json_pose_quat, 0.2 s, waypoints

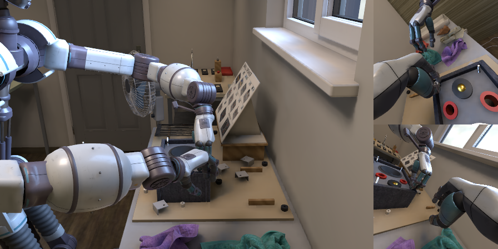R 680 -261 1036, 31 34 -89, 59 66 46, 40, tips 21 27 153, 33 88 155, 9 88 155. L 683 -73 1003, 0 1 -100, -16 99 1, 3, tips 22 -45 153, 35 -71 155, 8 -66 153. Base. Camera 657 -1186 1588, -2 93 -37, 100 1 -3
{"right": {"position": [0.680, -0.261, 1.036], "rotation": [0.087, 0.348, 0.907, 0.221], "gripper": 0.040, "thumb": [0.021, 0.027, 0.153], "index": [0.033, 0.088, 0.155], "middle": [0.009, 0.088, 0.155]}, "left": {"position": [0.683, -0.073, 1.003], "rotation": [0.001, -0.079, 0.997, 0.004], "gripper": 0.003, "thumb": [0.022, -0.045, 0.153], "index": [0.035, -0.071, 0.155], "middle": [0.008, -0.066, 0.153]}, "base": [0.000, 0.000, 0.000]}

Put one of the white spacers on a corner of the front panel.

{"left": {"gripper": 0.004, "thumb": [0.022, -0.044, 0.153], "index": [0.034, -0.072, 0.155], "middle": [0.008, -0.067, 0.154]}}
